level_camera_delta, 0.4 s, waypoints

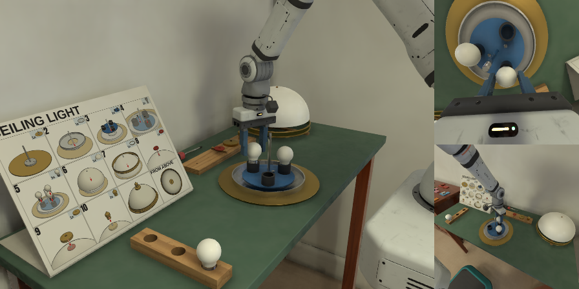R 96 413 1012, -1 100 0, -88 -1 -48, 49. Base. Camera 497, 0 37 93, 100 1 0

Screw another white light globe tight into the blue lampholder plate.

R500500499501395500500 B500500500
